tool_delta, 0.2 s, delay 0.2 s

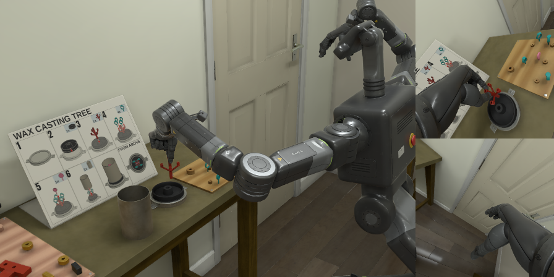R 493 506 1883, 0 100 0, -78 0 62, 96, tips 15 -12 123, 21 106 124, 4 106 125, -13 107 122, -28 104 102. L -146 666 1343, -2 100 7, 30 7 -95, 0, tips 16 -36 124, 16 -57 126, 7 -44 67, -10 -41 59, -22 -41 54. Base. Camera 787, -2 41 91, 100 4 0

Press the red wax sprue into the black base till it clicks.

R500500500 L482526504501500503501t500495499i500504499m500500501r500500501l500500500 B500500500
